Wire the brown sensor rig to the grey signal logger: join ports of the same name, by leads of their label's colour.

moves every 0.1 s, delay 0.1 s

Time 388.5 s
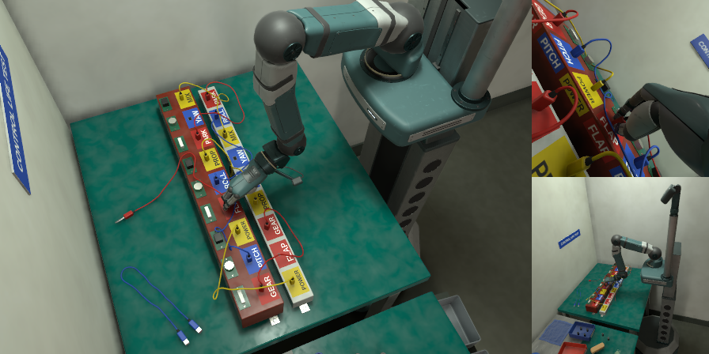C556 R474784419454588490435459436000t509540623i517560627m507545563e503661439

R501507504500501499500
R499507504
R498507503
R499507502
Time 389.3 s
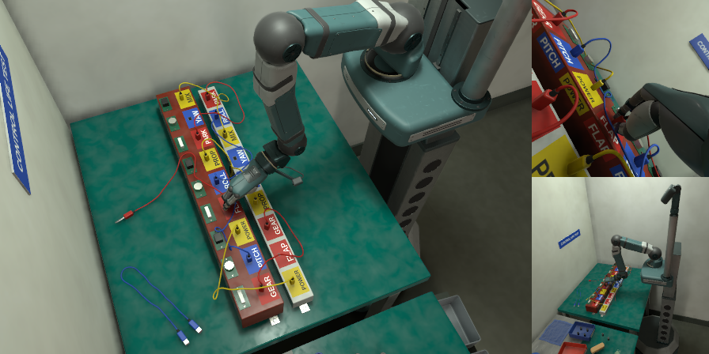C556 R474785419454588490435458437000t510541622i517561627m507545563e503662439

R500510501
R499511501
R499510501
R499504499501500498500
R499499498t508520492
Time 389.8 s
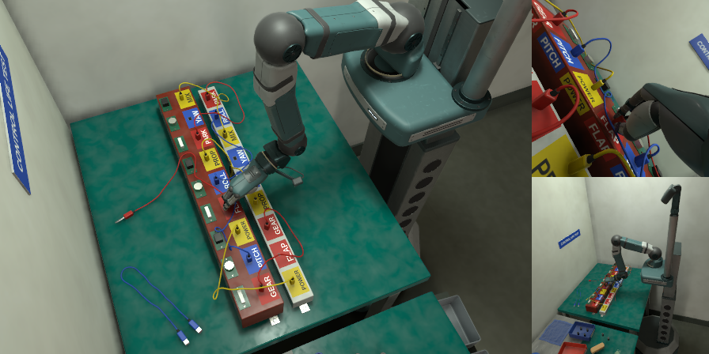C556 R474785419454588489435458437000t510541622i517561627m507545563e503662439

R500499499t507513495i502477491m500499502
R501500500500500500500t506499500i500494497m500497505
Rt506489501i500506499m499500507
Rt507487502i500508499m499500505
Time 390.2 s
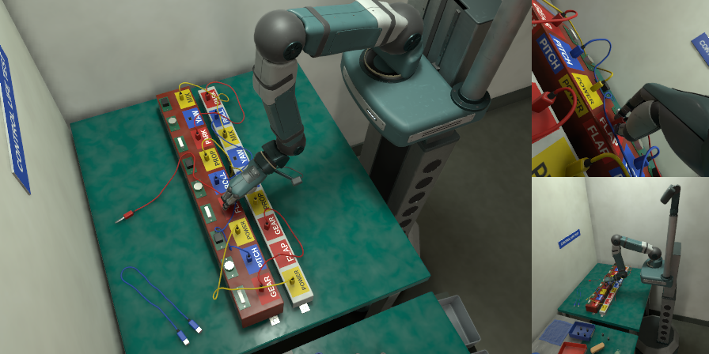C556 R474784418455589490434460436000t509538623i515560626m507544565e504661439

Rt507486502i499508499m500500504
Rt506485502m500500503
Rt506485502i499501500m500500503
R501502500t506485502i500499500
